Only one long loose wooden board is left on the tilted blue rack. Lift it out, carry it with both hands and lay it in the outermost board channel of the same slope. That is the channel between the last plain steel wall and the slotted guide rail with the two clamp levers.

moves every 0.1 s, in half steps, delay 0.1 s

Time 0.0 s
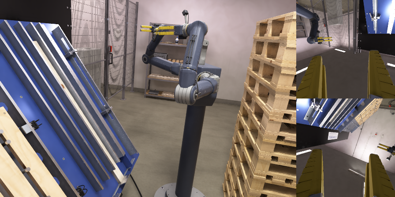C518 R497496702442507419581514443110e504562792 L527496588439507579421506439110e552571510

hold
E499510
E498534
E496561
E495577
E496570
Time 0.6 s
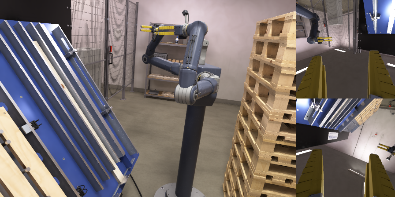C518 R497496702442507419581514443110e504562792 L527496588439507579421506439110e552571510

E497546
hold
hold
hold
hold
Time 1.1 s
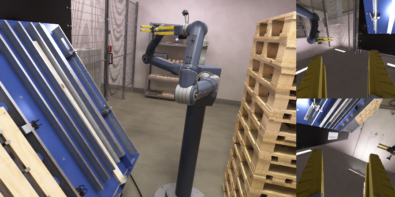C518 R497496702442507419581514443110e504562792 L527496588439507579421506439110e552571510

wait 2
R494510494509496511500 L494514492489496500500
R486520487517492525500 L488530481478492503500
R477532481525490538500 L482550466467486503500
R472540478530488547500 L477564456459482503500
R472548476533484552500 L480572447456484499500
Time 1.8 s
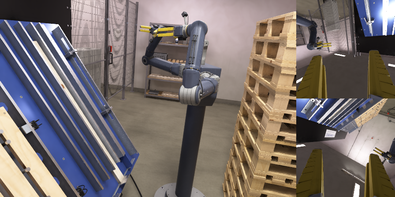C518 R494499700445507417580533450110e503566792 L525502584435517574425496434110e558571506

R472552476533482552500 L484576437457486496500
R472558476532482554500 L487578434463488489500
R471566473531480551500 L493578434471490486500e572510476
R463584472525474545500e501584492 L496580433477492481500
R456600474519466532500e501600485 L498582434483492477500
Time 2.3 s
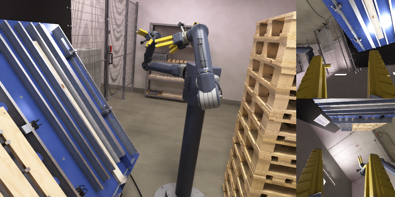C518 R487514693455508411558578478110e504581793 L521522568429543555432476431110e579572497

R457608479508464503500e504604482 L501580437488492475500
R465604486497466473500e506598477 L504582440492492474500
R473588493491470452500 L503584442497492472500
R484570497488474443500 L500586445502490471500
R492556499487478440500 L498588451506490470500
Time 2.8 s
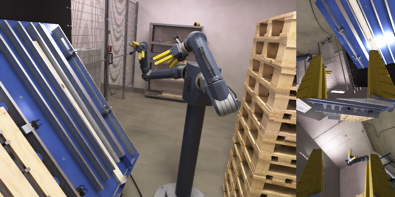C518 R477540688485510402565576498110e506607788 L521543551438563546432485428110e598576493

R496548499487480440500 L495590454510490472500
R498542499489482439500 L490590461513492475500
R498538499492484438500 L485592465514492477500
R501536498491484440500 L479592474515492482500
R501534496491484440500 L473594480516492484500
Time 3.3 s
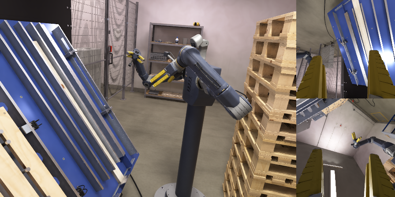C518 R476553688506502400595530506110e508621784 L519567540450571549437509423110e614578493

R501534496492486438500e514546479 L469594485518494489500
R500532494494486439500 L468594489521494495500
R501532492494486437500 L468594493522490497500
R501532490494488437500 L470592496524488498500
R500532487496488437500 L472594496526484498500
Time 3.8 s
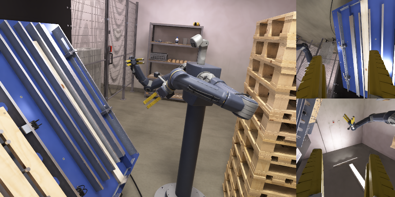C518 R476562687517488402595474519110e513633779 L511593536453566559443529423110e621578493

R500532483498490438500 L473594493528480497500
R498534480498490438500 L475594491532476494500
R498536476498490438500 L480594491535472491500
R499534472499490436500 L486592491536470487500
R500536470501492437500e522528493 L490586492535468485500
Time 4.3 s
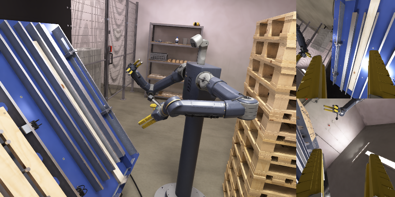C518 R476571682516477404563427528110e519642777 L504618535445551566459553425110e623579494

R497538467501494437500 L493578495534470482500
R495538465501494437500 L494572498534470480500
R496538463501492437500 L496570499535470478500
R497538461501492437500 L497566503533472478500
R495540458501494437500 L496564505533474478500
